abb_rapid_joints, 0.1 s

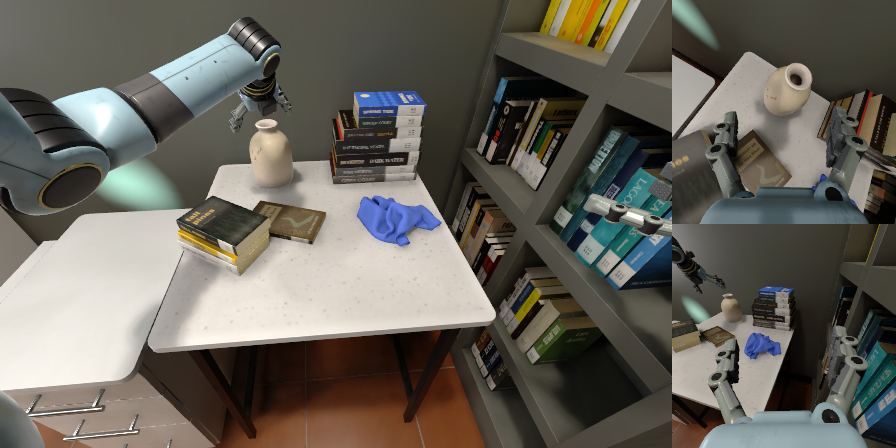R joints 23 -2 72 81 -60 95, 613 -26 1031, 50 86 -7, 87 -49 5, 104. L joints 20 36 80 1 -74 -108, 543 625 979, 37 57 -73, 92 -31 22, 104. Torso joints 556. Head 40 41. Camera 136 54 1243, 58 49 -66, 64 -77 0
T_ROB_R: MoveAbsJ [22.8,-2.0,72.3,80.8,-60.1,94.9], vmax, fine, tool0;
T_ROB_R: g_MoveTo 104.0;
T_ROB_L: MoveAbsJ [20.4,36.0,79.8,0.7,-74.0,-108.4], vmax, fine, tool0;
T_ROB_L: g_MoveTo 104.0;
Set_torso [556.1];
Set_head [40.0,41.0];

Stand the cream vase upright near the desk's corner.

T_ROB_R: MoveAbsJ [22.8,-2.1,72.2,80.8,-60.1,94.9], vmax, fine, tool0;
T_ROB_L: MoveAbsJ [19.4,38.1,75.6,4.0,-60.4,-125.2], vmax, fine, tool0;
